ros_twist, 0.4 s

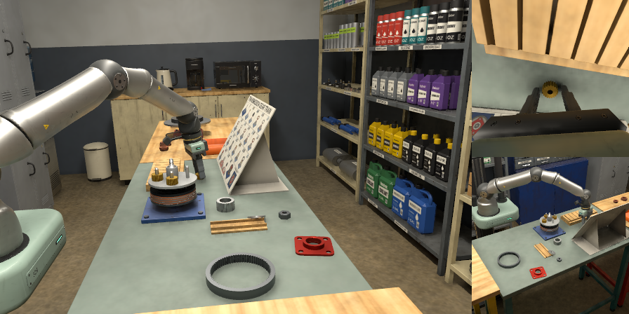R 478 566 840, 15 4 -99, -26 97 0, 44. Base. Camera 474 -727 1247, 10 96 -26, 99 -11 -3

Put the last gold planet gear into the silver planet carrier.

twist: {linear: {x: 0.000, y: 0.000, z: 0.000}, angular: {x: 0.00, y: 0.00, z: 0.00}}
gripper: {position: 0.004}
cmd_vel: {linear: {x: 0.000, y: 0.000}, angular: {z: 0.000}}
